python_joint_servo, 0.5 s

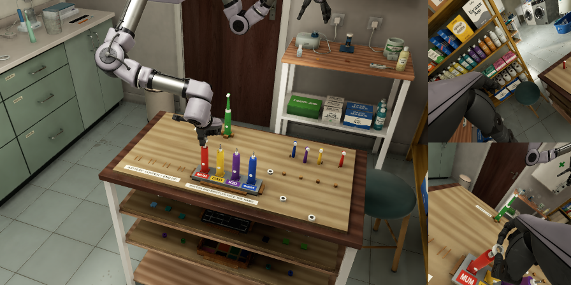R joints -19 45 102 83 -77 -89, 270 -376 176, -2 5 -100, 1 100 5, 8, tips 15 29 108, 22 59 110, 5 45 63, -12 43 55, -28 40 50. L joints 24 2 120 2 -107 1, 520 278 461, 0 0 -100, -100 0 0, 96, tips 15 12 123, 26 -105 124, 5 -106 125, -16 -106 122, -40 -102 103. Torso joints 781. Base. Camera 679 -1402 953, -28 77 -58, 94 35 0
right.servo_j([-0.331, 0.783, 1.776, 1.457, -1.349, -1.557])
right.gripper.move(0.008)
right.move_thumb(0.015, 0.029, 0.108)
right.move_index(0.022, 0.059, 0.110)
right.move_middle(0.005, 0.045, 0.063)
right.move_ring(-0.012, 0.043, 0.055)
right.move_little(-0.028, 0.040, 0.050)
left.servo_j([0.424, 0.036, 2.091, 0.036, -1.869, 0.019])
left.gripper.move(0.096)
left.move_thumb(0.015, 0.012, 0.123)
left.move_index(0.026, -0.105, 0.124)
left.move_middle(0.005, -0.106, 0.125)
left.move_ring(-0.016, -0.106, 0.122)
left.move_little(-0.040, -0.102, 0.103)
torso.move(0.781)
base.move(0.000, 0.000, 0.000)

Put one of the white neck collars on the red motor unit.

right.servo_j([-0.309, 0.739, 1.731, 1.423, -1.368, -1.589])
right.gripper.move(0.000)
right.move_thumb(0.017, 0.036, 0.105)
right.move_index(0.021, 0.052, 0.106)
right.move_ring(-0.012, 0.043, 0.056)
right.move_little(-0.027, 0.040, 0.050)
left.servo_j([0.424, 0.037, 2.091, 0.037, -1.869, 0.019])
